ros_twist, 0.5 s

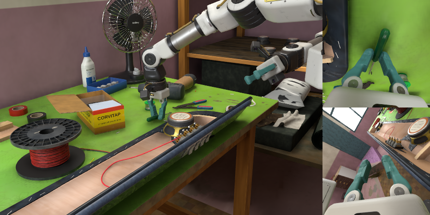R 314 85 169, 21 97 -13, 78 -24 -58, 22. L 599 167 19, 0 -3 -100, 100 1 0, 11. Camera -53 956 423, 59 -73 -35, -78 -62 -3

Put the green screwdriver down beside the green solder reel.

right_twist: {linear: {x: 0.000, y: -0.001, z: 0.001}, angular: {x: 0.00, y: 0.00, z: 0.00}}
right_gripper: {position: 0.022}
left_twist: {linear: {x: 0.001, y: -0.001, z: 0.000}, angular: {x: 0.03, y: -0.01, z: 0.00}}
left_gripper: {position: 0.023}
